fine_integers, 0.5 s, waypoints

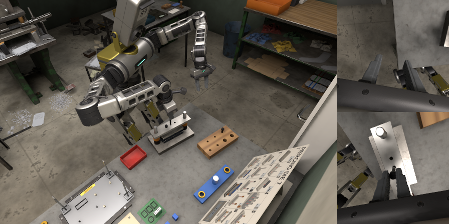R 379 -180 178, 9 14 -99, 83 -56 0, 14. L 423 117 143, 21 -14 -97, -57 -82 -1, 43. Base. Camera 721 -782 935, -35 59 -73, 88 47 -3
37868,-18008,17807,-26975,-14301,-2264,1356,42279,11741,14298,29078,-9141,3744,4283,0,0,0

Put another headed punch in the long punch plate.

37856,-18023,16761,-26963,-14308,-2385,658,42281,11739,14299,29077,-9141,3743,4283,-1,-4,3
